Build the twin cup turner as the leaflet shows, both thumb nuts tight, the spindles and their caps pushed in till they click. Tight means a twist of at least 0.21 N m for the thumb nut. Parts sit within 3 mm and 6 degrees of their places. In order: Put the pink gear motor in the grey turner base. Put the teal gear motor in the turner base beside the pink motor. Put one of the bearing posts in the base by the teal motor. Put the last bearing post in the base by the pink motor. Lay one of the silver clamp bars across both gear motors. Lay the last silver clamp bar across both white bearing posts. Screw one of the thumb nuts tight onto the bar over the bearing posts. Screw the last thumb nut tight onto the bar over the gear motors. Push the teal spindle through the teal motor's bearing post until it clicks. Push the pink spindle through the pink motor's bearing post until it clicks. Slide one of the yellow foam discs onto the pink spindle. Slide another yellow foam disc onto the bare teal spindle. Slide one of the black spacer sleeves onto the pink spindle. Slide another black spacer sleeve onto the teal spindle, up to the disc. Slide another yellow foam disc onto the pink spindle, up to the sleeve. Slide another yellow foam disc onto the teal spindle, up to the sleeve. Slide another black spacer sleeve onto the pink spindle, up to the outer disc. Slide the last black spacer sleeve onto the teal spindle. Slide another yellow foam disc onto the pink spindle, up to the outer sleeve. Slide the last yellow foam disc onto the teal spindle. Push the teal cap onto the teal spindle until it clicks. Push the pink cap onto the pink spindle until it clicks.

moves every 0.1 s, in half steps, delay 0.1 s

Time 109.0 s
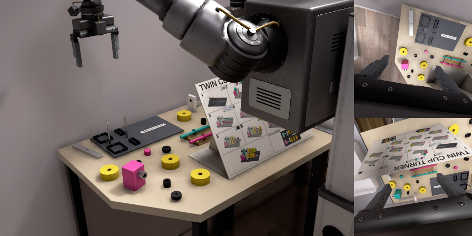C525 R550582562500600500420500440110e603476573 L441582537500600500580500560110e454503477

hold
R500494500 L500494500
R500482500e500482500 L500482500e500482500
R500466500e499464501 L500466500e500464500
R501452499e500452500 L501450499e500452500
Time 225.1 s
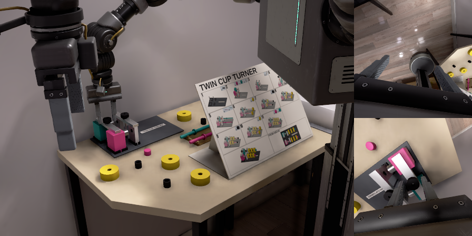C525 R437642561500600500405500468039e483534580 L461559378500600500490500599110e520480358

hold
R501500498500550500461
R501498498500598500500
R502500501500622500500
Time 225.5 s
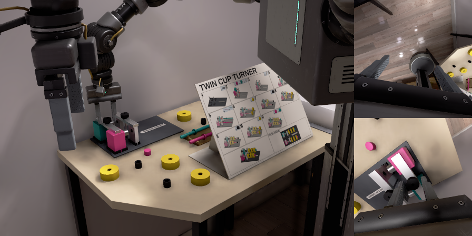C525 R437642561500600500401500489030e483536581 L461559378500600500490500599110e520481358

R502498501500624500500
R502498501500624500500
R502500501500624500500
R502498501500622500500
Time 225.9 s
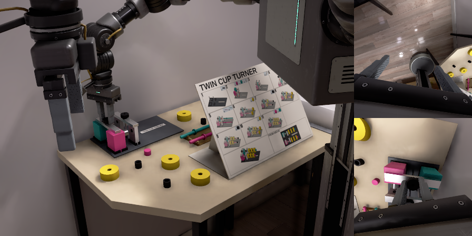C525 R437642561500600500427500568027e485541583 L461559378500600500490500599110e520480358

R502498501500624500500
R503498500500624500500
R501498498500624500500
R501500498500626500500
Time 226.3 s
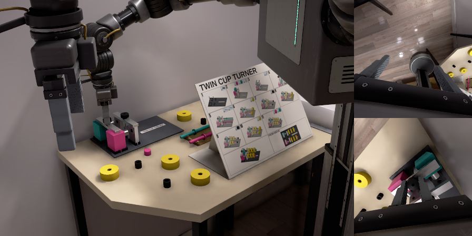C525 R437642561500600500503500600027e486546585 L461559378500600500490500599110e520480358

R501500498500624500500e504516501
R501500498500622500500
R501498498500624500500
R501498498500624500500
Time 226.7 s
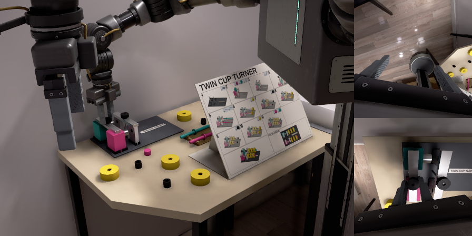C525 R437642561500600500578500562027e487550585 L461559378500600500490500599110e520480358

R501500498500624500500e503512500
R501500498500622500500
R501500498500624500500e498500499
R501500498500624500500
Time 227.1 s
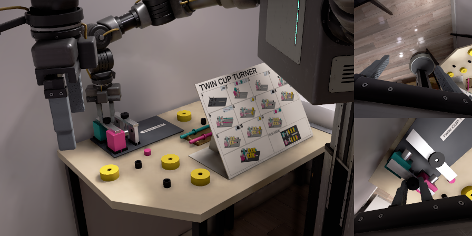C525 R437642561500600500598500481027e488552585 L461559378500600500490500599110e520480358

R501498498500624500500e502498501
R501498498500624500500e500498500
R500500500500624500500e498494499
R500500500500624500500
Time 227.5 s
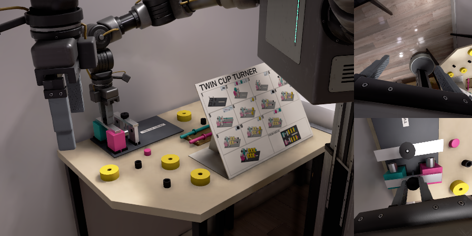C525 R438642561500600500549500413027e488552585 L461559378500600500490500599110e520480358

R500500500500624500500e500498500
R500500500500624500500
R500500500500618500500
R500500500500576500500
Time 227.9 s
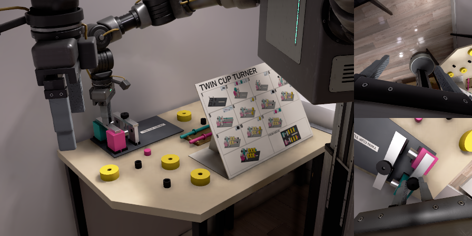C525 R438642561500600500466500406027e488553585 L461559378500600500490500599110e520480358

R500500500500532500500
hold
hold
R500498500500492500512
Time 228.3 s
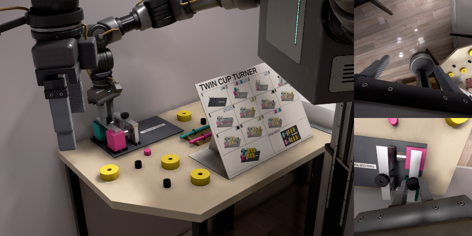C525 R438642561500600500445500417027e489554585 L462559378500600500490500599110e520480358

R500498500500478500500e497490500
R500500500500440500500
R500500500500404500500
R500500500500380500500
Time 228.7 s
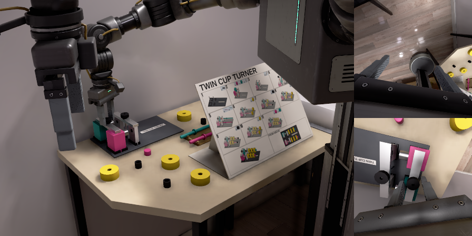C525 R437642561500600500470500405039e488552585 L461559378500600500490500599110e520480358

R501498498500378500500e493474499
R500498500500378500500
R500498500500378500500
R500500500500380500500
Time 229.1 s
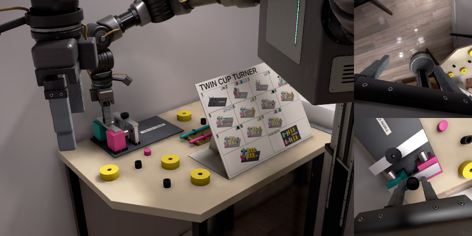C525 R438642561500600500551500414039e487547585 L461559378500600500490500599110e520480358

R501500498500378500500
R500500500500376500500
R500498500500376500500e492474494
R500500500500378500500
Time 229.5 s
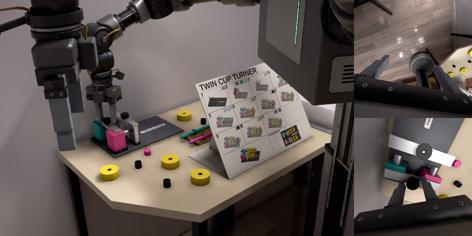C525 R437642561500600500598500482039e486544584 L461559378500600500490500599110e520480358

R500500500500378500500
R500500500500378500500
R500498500500380500500e493472489
R500498500500378500500
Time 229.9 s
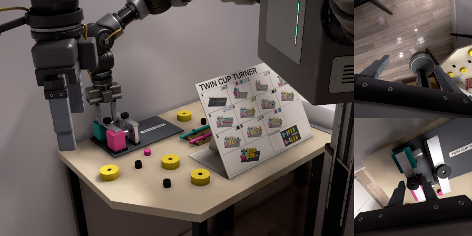C525 R437642561500600500578500562039e484539582 L461559378500600500490500599110e520480358

R502500501500376500500e498486496
R502500501500378500500e503498502
R502500501500378500500
R500498500499378502500e499494502
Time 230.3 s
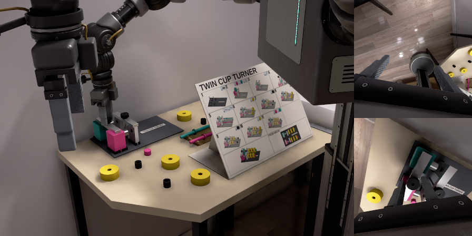C525 R438642561500600500505500600039e483537581 L461559378500600500490500599110e520480358

R500500500500376500500e505504504
R500500500500378500500
R500500500500378500500e502502501
R500498500500378500500e500504503
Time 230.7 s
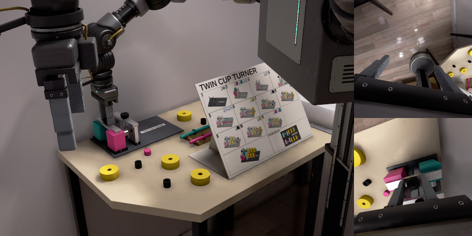C525 R437642561500600500428500569039e484536581 L461559378500600500490500599110e520480358

R503502500500376500500e500506503
R500500500500378500500
R500498500500386500500
R500498500500426500500
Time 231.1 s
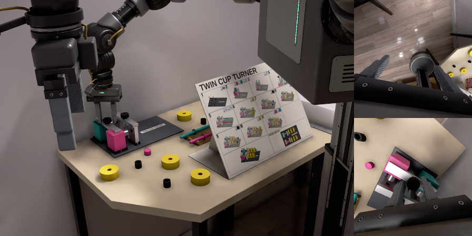C525 R437642561500600500400500491039e483535581 L461559378500600500490500599110e520480358

R500500500500468500500
hold
R500500500
hold
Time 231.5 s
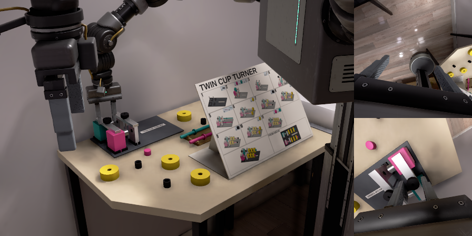C525 R437642561500600500405500468039e483535580 L461559378500600500490500599110e520480358

R501500498500526500461
R501500498500572500500
R500500500500608500500
R502500501500624500500
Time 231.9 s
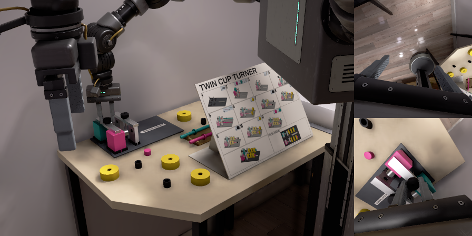C525 R437642561500600500400500509027e484537582 L461559378500600500490500599110e520480358

R502500501500626500500
R502500501500624500500
R502500501500622500500
R502500501500624500500
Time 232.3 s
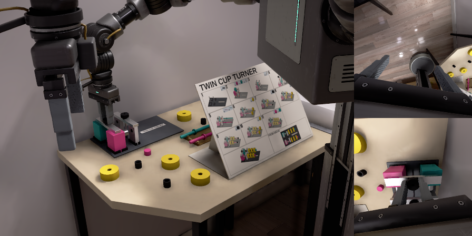C525 R437642561500600500443500582027e485542584 L461559378500600500490500599110e520480358

R503500500500624500500
R503500500500624500500
R503500500500624500500
R503500500500622500500
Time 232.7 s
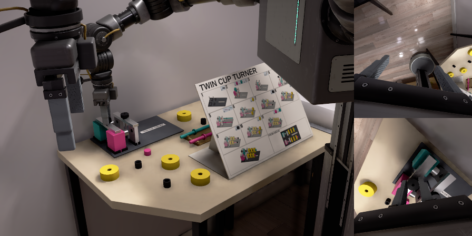C525 R437642561500600500526500597027e487547585 L461559378500600500490500599110e520480358

R503500500500624500500
R501500498500624500500
R501500498500624500500
R501500498500624500500e504512501
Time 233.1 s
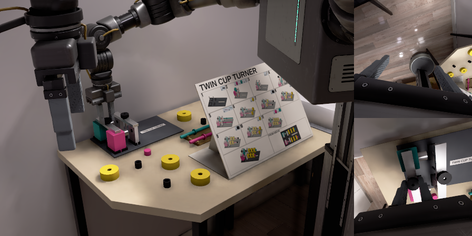C525 R437642561500600500590500543027e488552585 L461559378500600500490500599110e520480358

R501500498500622500500e502502501
R501500498500622500500e502498501
R501500498500622500500e502500501
R501500498500624500500e502500501
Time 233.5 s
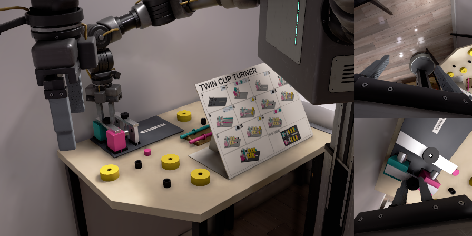C525 R438642561500600500592500460027e488552585 L461559378500600500490500599110e520480358

R500500497500624500500e498500499
R500500497500624500500e500498500
R498500499500624500500
R498500499500624500500e498498499
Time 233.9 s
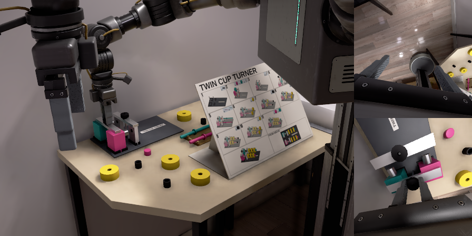C525 R438643561500600500529500404027e488553585 L462559378500600500490500599110e520480358

R498500499500624500500
R498500499500624500500
R500500500500598500500
R500500500500554500500
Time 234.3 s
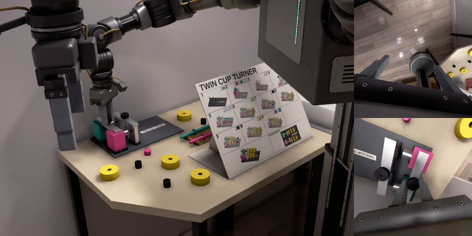C525 R438643561500600500450500413027e489554585 L461559378500600500490500599110e520480358

hold
hold
hold
R500500500500492500512
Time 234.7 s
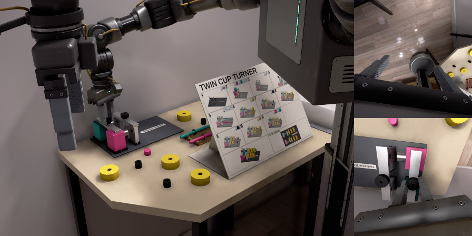C525 R438643561500600500444500417027e489555585 L462559378500600500490500599110e520480358

R500500500500478500500
R500500500500440500500e497484500
R500500500500404500500
R500498500500384500500
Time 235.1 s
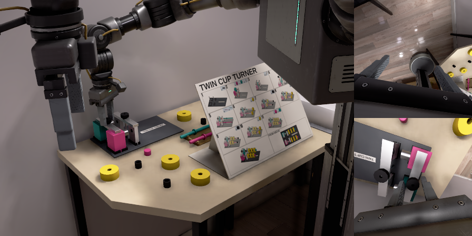C525 R438643561500600500479500402039e488552585 L461559378500600500490500599110e520480358

R500498500500378500500
R500498500500378500500
R500500500500378500500e496476499
R500500500500376500500
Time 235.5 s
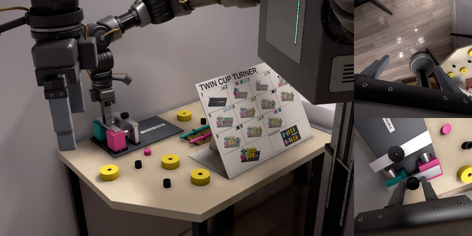C525 R438643561500600500559500419039e487549585 L461559378500600500490500599110e520480358

R500498500500376500500
R500500500500378500500
R500500500500378500500
R500500500500378500500e492476494
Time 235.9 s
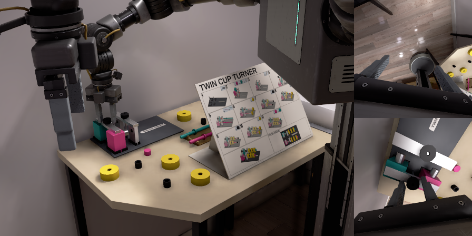C525 R437643561500600500600500492039e486545584 L461559378500600500490500599110e520480358

R500500500500378500500
R500498500500378500500
R500498500499378502500
R500500500499378502500e493472492
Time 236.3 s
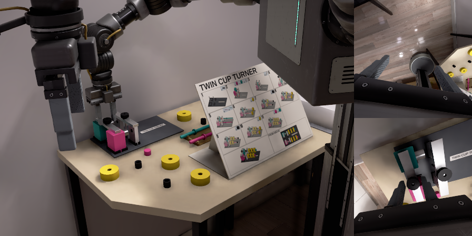C525 R437642561500600500571500570039e485540583 L461559378500600500490500599110e520481358

R502500501500380500500
R500498500500378500500e496482492
R500500500500378500500e498500499
R500500500500378500500e503504502
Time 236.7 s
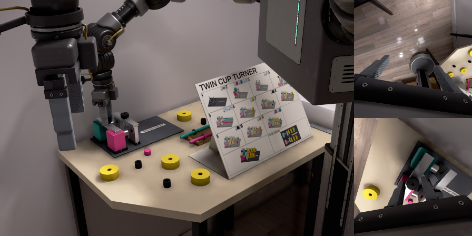C525 R437643561500600500493500600039e483537581 L461559378500600500490500599110e520480358

R500500500500380500500
R502500501500378500500e502500501
R500498500500376500500e503502502
R502500501500378500500e500504503
